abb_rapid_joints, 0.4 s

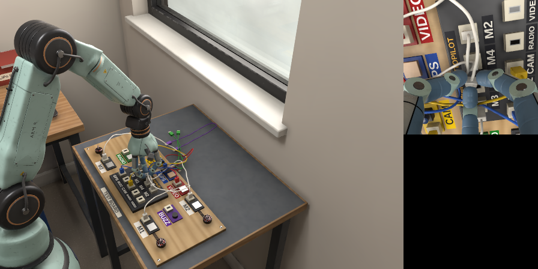R joints 4 14 121 -9 38 -117, 363 -57 64, -7 -11 -99, -50 86 -6, 12, tips 0 -13 147, 12 9 147, -12 6 147. Torso joints 228. Base. Camera -280 -744 934, 64 46 -61, 58 -81 0
MoveAbsJ [4.4,14.5,121.1,-9.2,38.3,-117.1], vmax, fine, tool0;
g_MoveTo 11.9;
Set_thumb [0.0,-13.3,146.9];
Set_index [11.8,8.9,147.5];
Set_middle [-12.3,6.3,147.1];
Set_torso [227.5];
Set_base [0.0,0.0,0.0];

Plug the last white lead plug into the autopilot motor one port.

MoveAbsJ [1.6,13.7,123.8,-16.8,35.5,-117.6], vmax, fine, tool0;
g_MoveTo 0.0;
Set_thumb [0.0,-5.6,143.4];
Set_index [1.4,0.2,141.6];
Set_middle [-3.2,1.5,142.1];
Set_base [-0.1,0.0,0.0];
